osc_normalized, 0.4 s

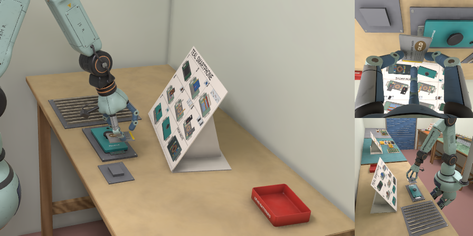R 383 17 96, 38 0 -93, 46 87 19, 43, tips 0 -33 147, 26 20 146, -20 12 144. Base. Camera -189 -1517 907, 40 82 -42, 91 -41 7

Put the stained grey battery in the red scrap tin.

[0.123, -0.471, 0.013, 0.000, 0.000, 0.000, 0.60, 0.000, 0.000, 0.000, 0.000, 0.000, 0.000, 0.000, 0.000, 0.000, 0.000, 0.000, 0.000]
